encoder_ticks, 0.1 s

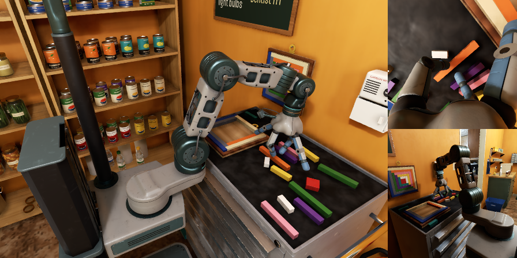R joints -5 16 13 99 7 76 -20, 553 -66 1002, -14 0 -99, 99 4 -14, 23, tips 0 -21 157, 124 0 138, 0 21 158, -124 0 138. Torso joints 577. Base. Camera -34 -585 1567, 35 77 -54, 90 -43 -2
1990,2234,2198,3173,2123,2911,1822,23,0,-21,157,124,0,138,0,21,158,-124,0,138,577,0,0,2048

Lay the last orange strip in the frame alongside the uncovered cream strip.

1989,2236,2199,3182,2120,2900,1823,23,0,-21,157,124,0,138,0,21,158,-125,0,138,577,0,0,2048
